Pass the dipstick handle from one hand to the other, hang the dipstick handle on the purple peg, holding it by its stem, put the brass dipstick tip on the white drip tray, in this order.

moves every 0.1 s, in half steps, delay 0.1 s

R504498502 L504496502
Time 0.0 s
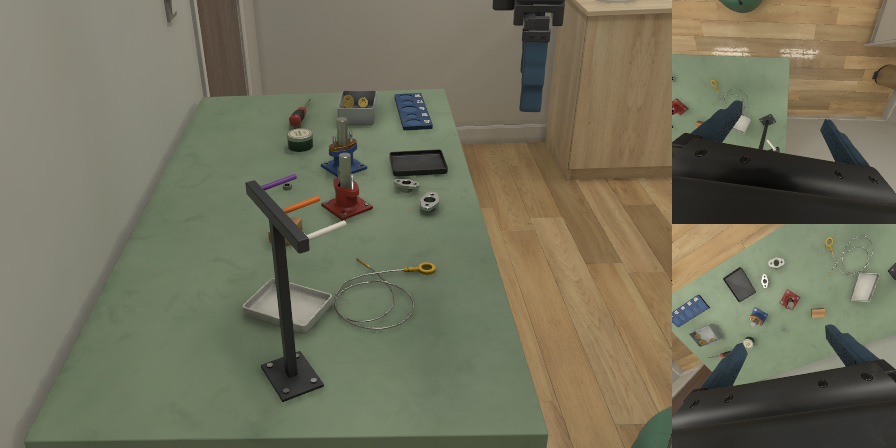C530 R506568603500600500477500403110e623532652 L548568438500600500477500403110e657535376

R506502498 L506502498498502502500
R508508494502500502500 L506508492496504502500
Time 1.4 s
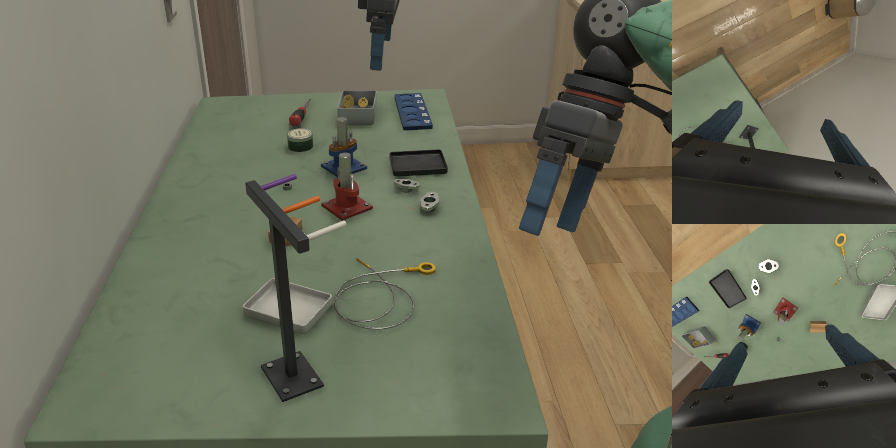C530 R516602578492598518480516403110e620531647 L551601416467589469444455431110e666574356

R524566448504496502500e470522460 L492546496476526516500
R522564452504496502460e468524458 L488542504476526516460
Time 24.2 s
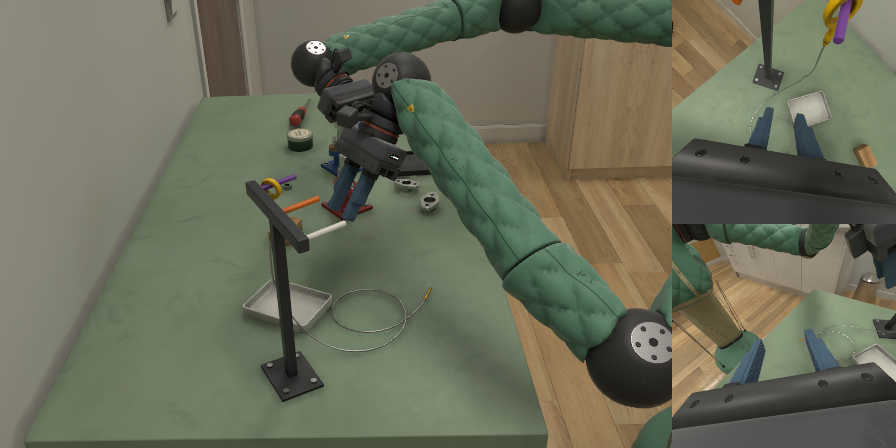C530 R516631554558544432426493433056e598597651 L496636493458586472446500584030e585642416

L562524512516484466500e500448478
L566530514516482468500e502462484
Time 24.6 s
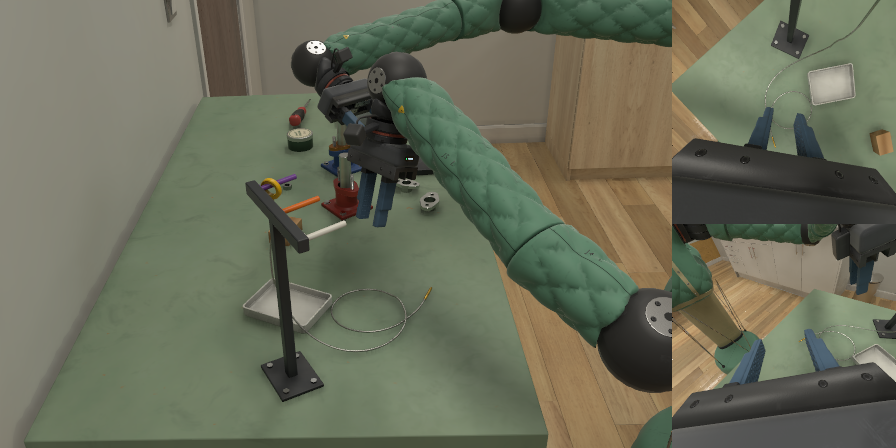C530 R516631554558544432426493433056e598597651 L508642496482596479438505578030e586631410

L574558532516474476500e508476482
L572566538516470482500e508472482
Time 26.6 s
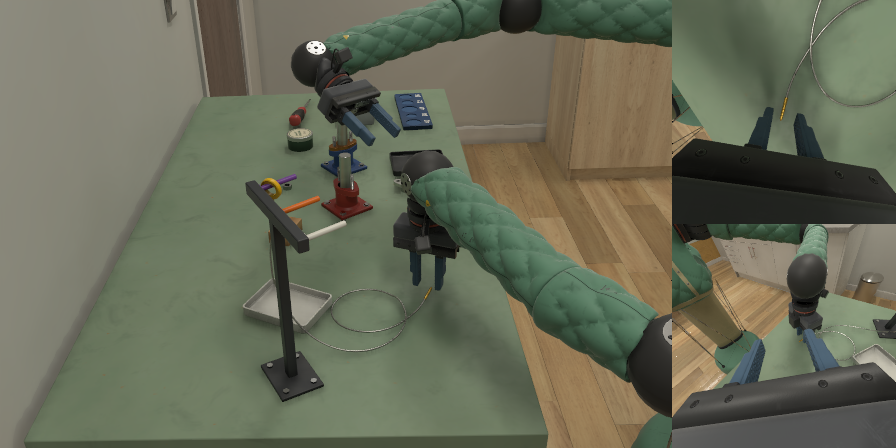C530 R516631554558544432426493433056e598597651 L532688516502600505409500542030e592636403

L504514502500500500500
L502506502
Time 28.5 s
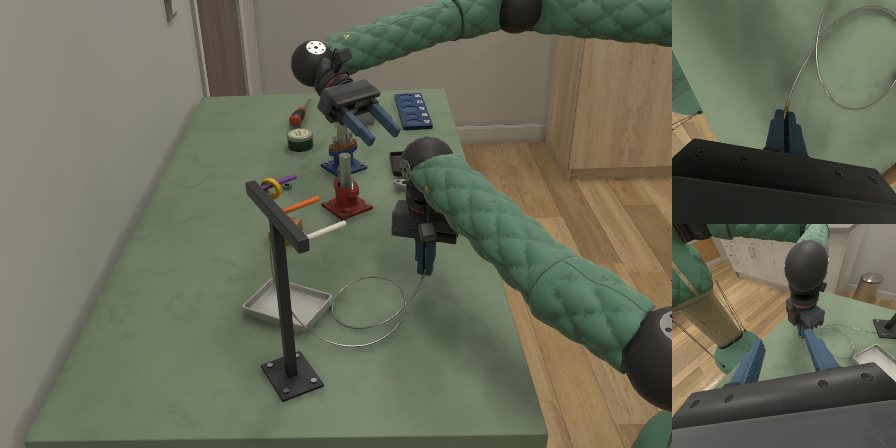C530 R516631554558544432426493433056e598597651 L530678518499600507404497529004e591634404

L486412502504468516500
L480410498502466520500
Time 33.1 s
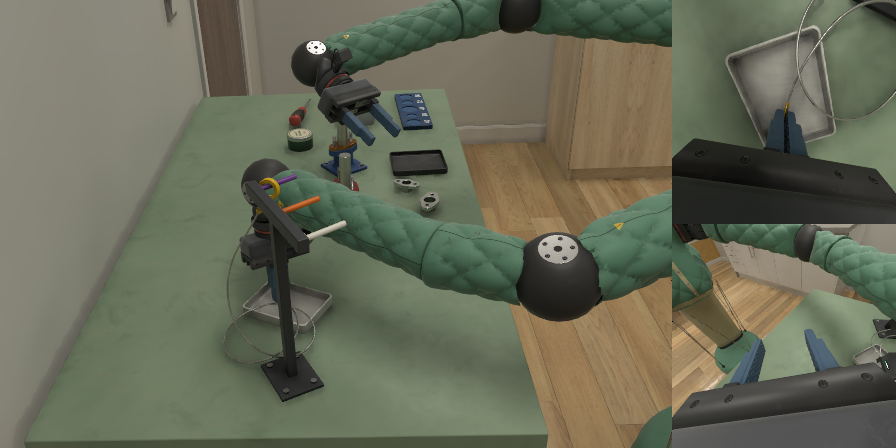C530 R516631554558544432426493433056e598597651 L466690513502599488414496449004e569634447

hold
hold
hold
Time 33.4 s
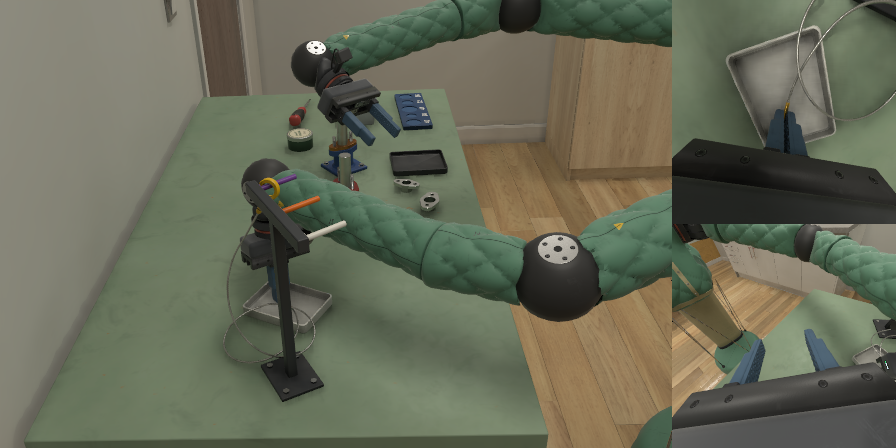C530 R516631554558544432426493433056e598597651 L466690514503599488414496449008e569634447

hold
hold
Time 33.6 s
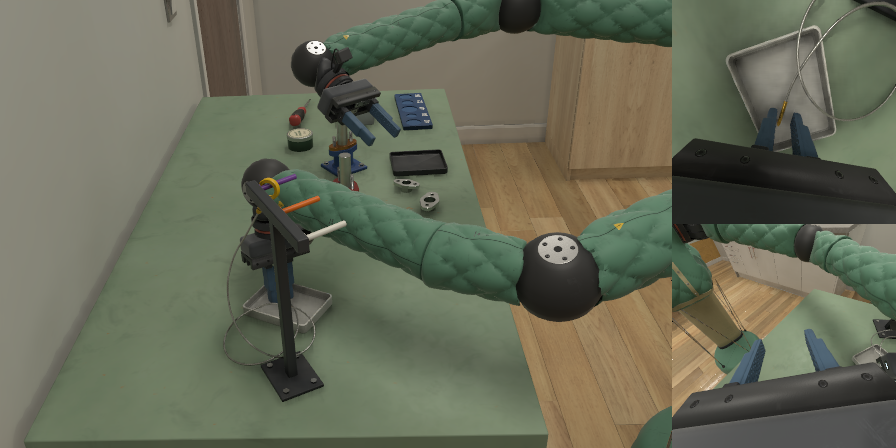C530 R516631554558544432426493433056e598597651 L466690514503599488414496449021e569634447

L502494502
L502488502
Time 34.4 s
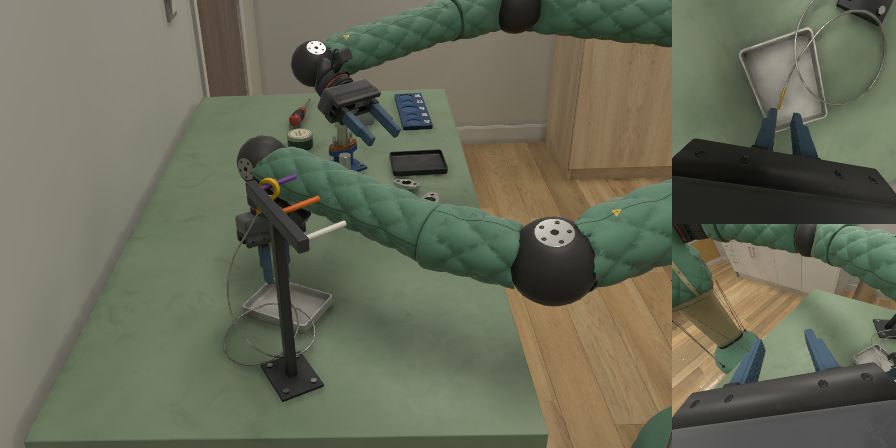C530 R516631554558544432426493433056e598597651 L464678517502599488414496449021e567628449

L486440528
L490460520
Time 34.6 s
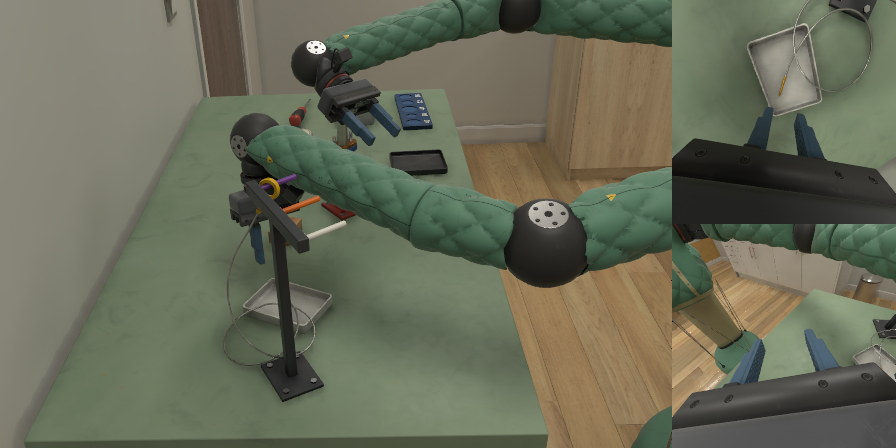C530 R516631554558544432426492433056e598597651 L462670520503599488414496449042e565624454

L496476510
L500490506
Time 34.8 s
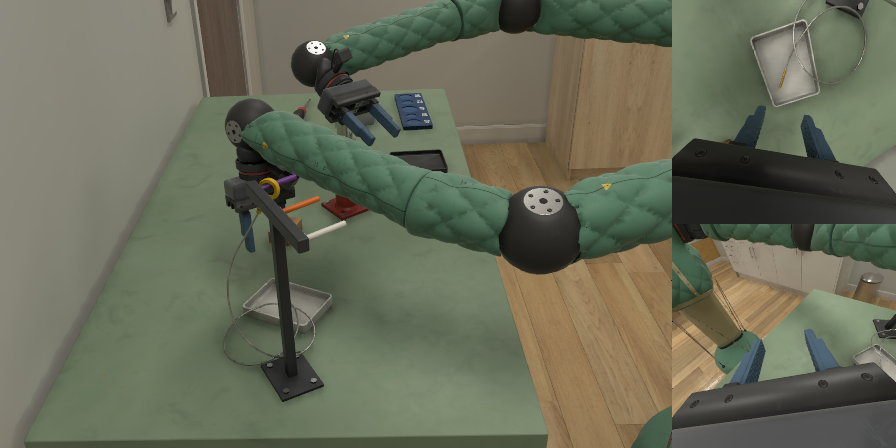C530 R516631554558544432427493433056e598597651 L461665522503599488414496449051e564622457

hold
hold
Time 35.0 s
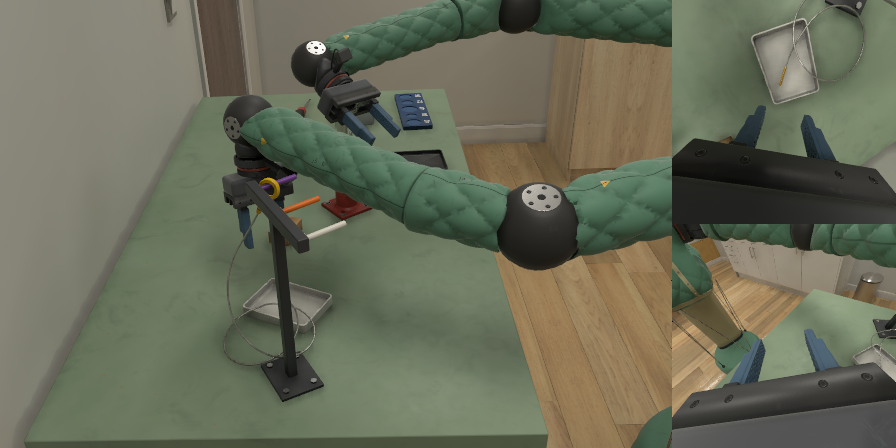C530 R516631554558544432426493433056e598597651 L460665523503599488414496449051e564621458

hold
hold
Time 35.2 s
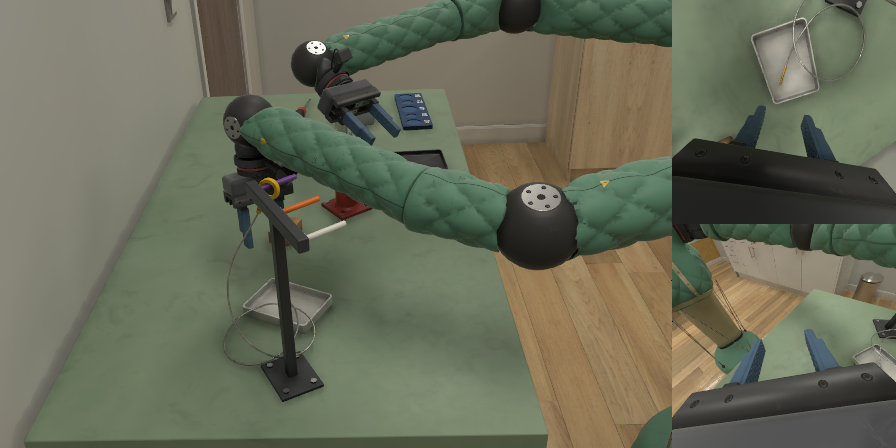C530 R516631554558544432426493433056e598597651 L460665523503599488414496449051e564621458

hold
hold
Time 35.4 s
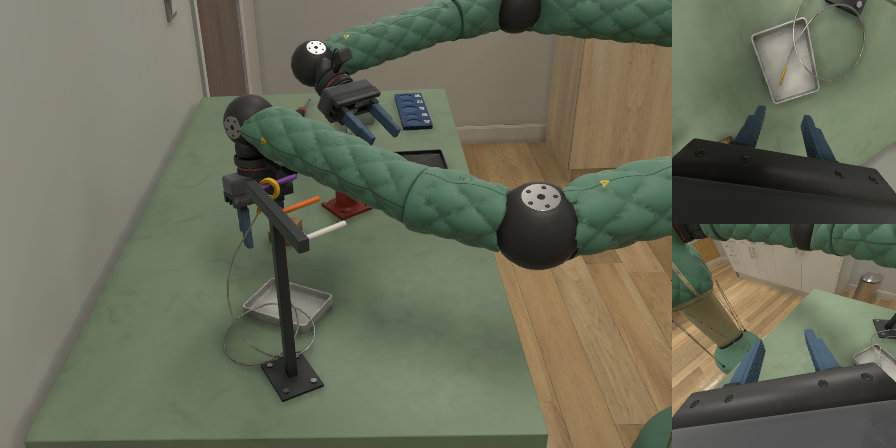C530 R516631555558544432426493433056e598597651 L460665523503599488414496449051e564621458

hold
hold
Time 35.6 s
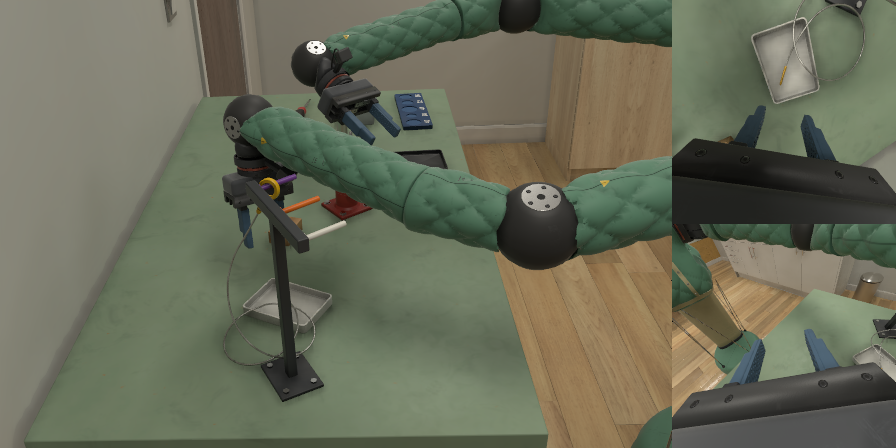C530 R516631555558544432426493433056e598597651 L460665523503599488414496449051e564621458

hold
hold
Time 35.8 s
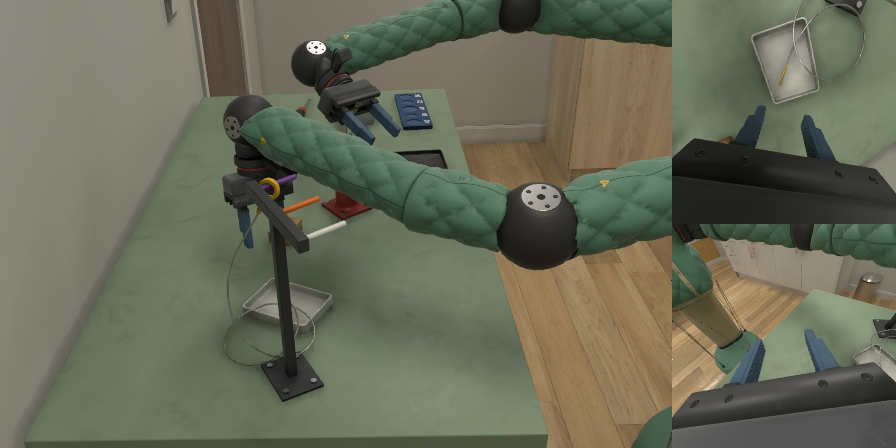C530 R516631554558544432426493433056e598597651 L460665523503599488414496449051e564621458

done
